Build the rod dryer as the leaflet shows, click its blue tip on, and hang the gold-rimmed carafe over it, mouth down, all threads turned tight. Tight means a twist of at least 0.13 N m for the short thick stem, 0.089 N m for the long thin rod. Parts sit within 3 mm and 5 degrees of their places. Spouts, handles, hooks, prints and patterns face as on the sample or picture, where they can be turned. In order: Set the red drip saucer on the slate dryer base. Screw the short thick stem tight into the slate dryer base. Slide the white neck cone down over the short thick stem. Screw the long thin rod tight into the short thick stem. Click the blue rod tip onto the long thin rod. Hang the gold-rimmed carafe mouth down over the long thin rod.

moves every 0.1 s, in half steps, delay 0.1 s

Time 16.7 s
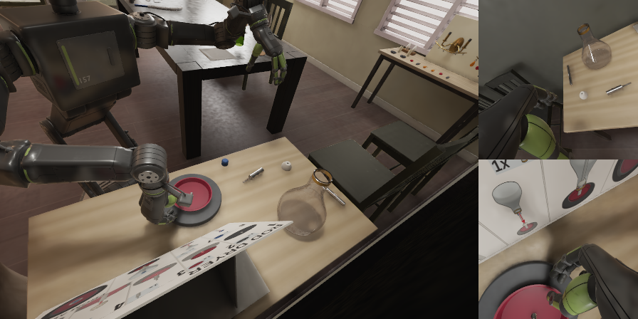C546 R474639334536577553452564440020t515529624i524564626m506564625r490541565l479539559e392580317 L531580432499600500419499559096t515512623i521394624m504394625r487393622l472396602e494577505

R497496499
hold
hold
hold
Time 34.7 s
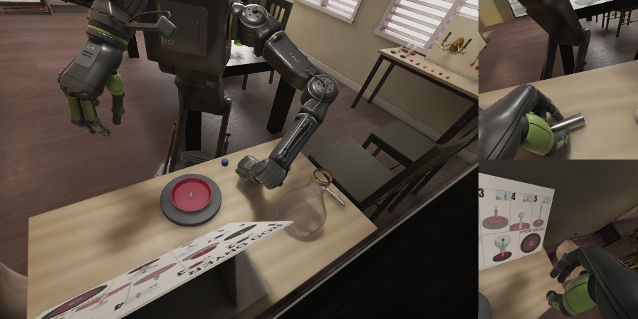C546 R446568335500600501458500409020t515530624i524564625m506564625r490540566l479539559e392525400 L535649380531591529567501426005t515468623i516440625m507456564r490459557l479460552e570575401

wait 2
L497496503m500499499r500498499l500499499
L498494505
L497494503
hold
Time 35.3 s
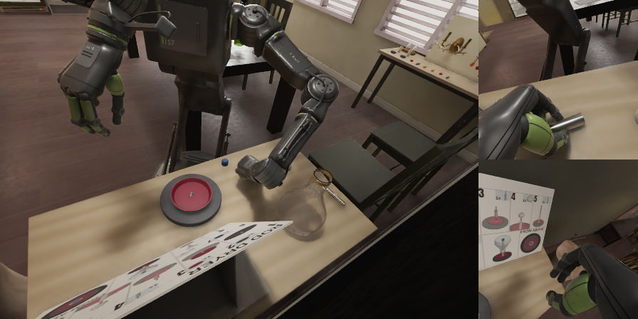C546 R446568335500600501458500409020t515530624i524564625m506564625r490540566l479539559e392525400 L535649380531591529567501426005t515468623i516440625m507455562r490457556l478459551e570575401

hold
L499496503
L499492503
L499472503497498499500
L496448502496496500500
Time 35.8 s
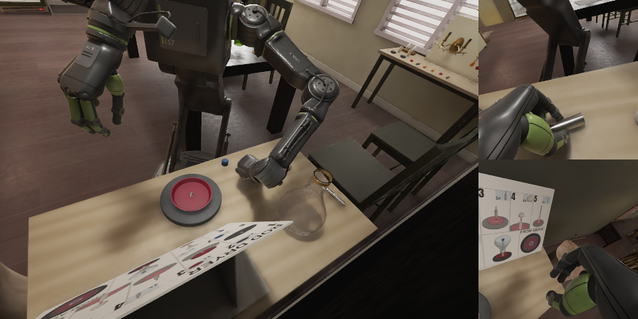C546 R446568335500600501458500409020t515530624i524564625m506564625r490540566l479539559e392525400 L535647380531591528567500426005t515468623i516440625m507455562r490457556l478458551e571574402

L486438497489490505500
L476442491479484507500
L471448488475480508500
L469450489473480509500
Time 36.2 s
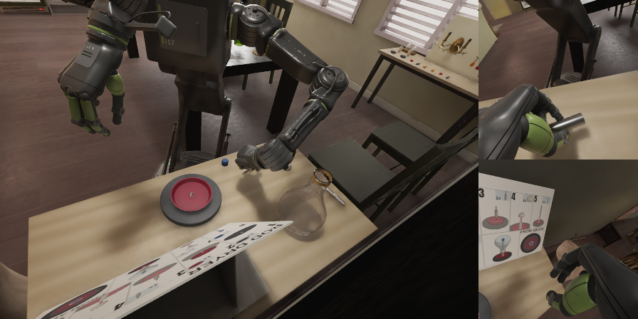C546 R446568335500600501458500409020t515530624i524564625m506564625r490540566l479539559e392525400 L530635378525595519575494434005t515468623i516440625m507455562r490457556l478458551e577568406

L469454489472480510500
L471454488472480510500
L471454488472480510500
L469456489472480510500
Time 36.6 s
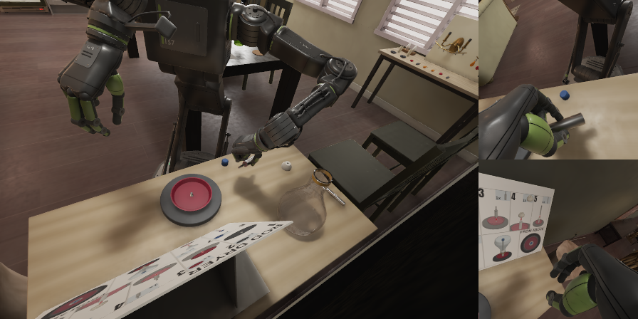C546 R446568335500600501458500409020t515530624i524564625m506564625r490540566l479539559e392525400 L524626374516599501585486448005t515467623i516440625m507455562r490457556l478458551e583563413

L467460490472480510500
L467462488471482508500
L464466487469484509500
L461470486470484511500t504474490
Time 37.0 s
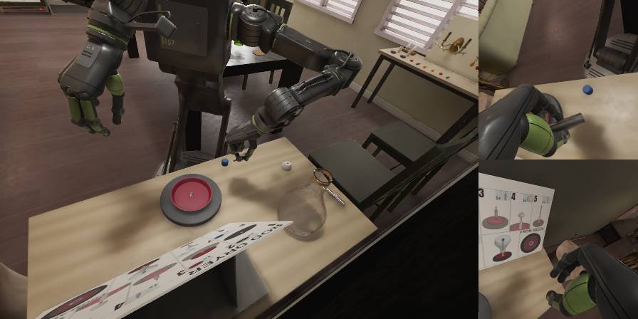C546 R446568335500600501458500409020t515530624i524564625m506564625r490540566l479539559e392525400 L517618370511597481592482464005t515467623i516440625m507455562r490457556l478458551e587560418

L460474482470484511500
L457478481469484509500e504494505
L455484482469484509500e499496498
L455488482469484509500e498502496
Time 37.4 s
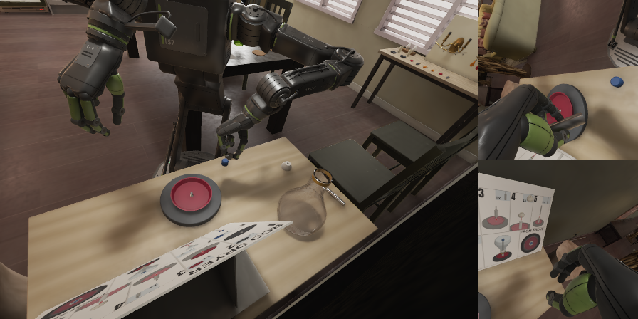C546 R446568335500600501458500409020t515530624i524564625m506564625r490540566l479539559e392525400 L508613365508591460596482480006t516468624i516440625m507455562r490457556l478458551e587559419

L455496482469486509500e494510492
L455502482467486510500
L455510482467488510500
L456514484467488510500
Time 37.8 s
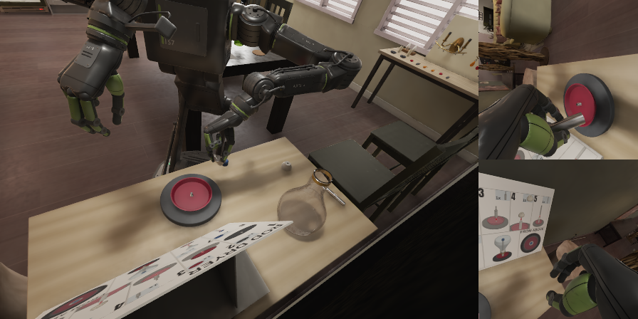C546 R446568335500600501458500409020t515530624i524564625m506564625r490540566l479539559e392525400 L499614360508581443599485492006t516468624i516440625m507455562r490457556l478458551e586561417

L456520484466488508500
L458526483466488508500
L460530482465488509500
L462532482465488509500
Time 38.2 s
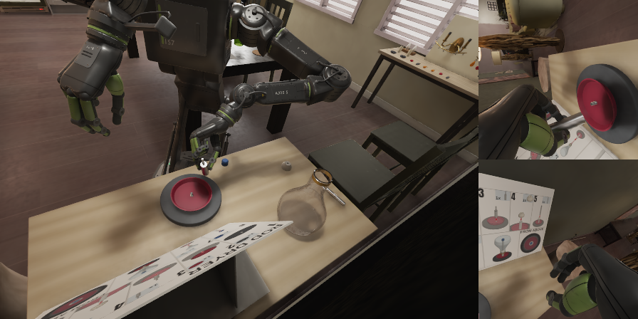C546 R446568335500600501458500409020t515530624i524564625m506564625r490540566l479539559e392525400 L489619355509563423600492505006t516468624i516440625m507455562r490457556l478458551e580575413

L462532482466490506500
L462532482467490505500
L471534488474492505500
L482534495482496503500
